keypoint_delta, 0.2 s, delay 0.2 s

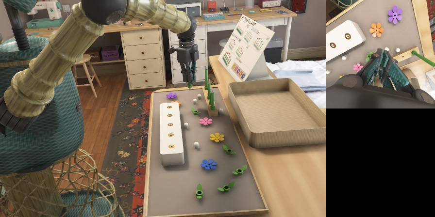R 67 524 1186, 2 100 0, 69 -1 73, 3. Base. Camera 673, -4 49 87, 100 9 0

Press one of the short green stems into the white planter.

R434505442502499502492499499 B500500500
